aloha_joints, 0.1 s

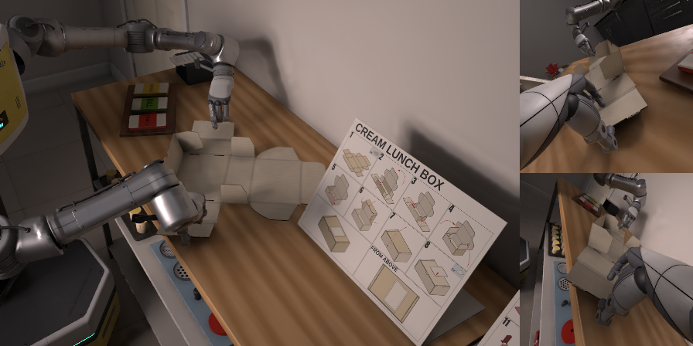R joints 53 55 -37 86 112 -77 -57, 667 -247 23, 0 16 -99, 1 99 16, 26, tips 15 22 122, 17 81 124, 7 47 80, -11 44 71. L joints 52 56 -37 92 109 -72 -51, 656 225 24, 1 -17 -99, -6 98 -17, 25, tips 15 -22 123, 17 -81 123, 7 -47 80, -10 -44 71. Torso joints 579. Base. Camera 929 -1182 920, -8 79 -60, 99 10 0
[0.900, 0.979, -0.652, 1.609, 1.902, -1.262, -0.883, 0.25, 0.015, -0.022, 0.123, 0.017, -0.081, 0.123, 0.007, -0.047, 0.080, -0.010, -0.044, 0.071, 0.931, 0.964, -0.651, 1.494, 1.946, -1.349, -0.991, 0.25, 0.015, 0.022, 0.122, 0.017, 0.081, 0.124, 0.007, 0.047, 0.080, -0.011, 0.044, 0.071, 0.579, 0.000, 0.000, 0.000]

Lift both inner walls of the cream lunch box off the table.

[0.897, 0.977, -0.653, 1.607, 1.900, -1.260, -0.886, 0.25, 0.015, -0.021, 0.123, 0.017, -0.080, 0.123, 0.007, -0.047, 0.080, -0.010, -0.044, 0.071, 0.929, 0.962, -0.651, 1.492, 1.945, -1.348, -0.995, 0.26, 0.015, 0.021, 0.122, 0.016, 0.080, 0.124, 0.007, 0.047, 0.080, -0.011, 0.044, 0.071, 0.579, 0.000, 0.000, 0.000]
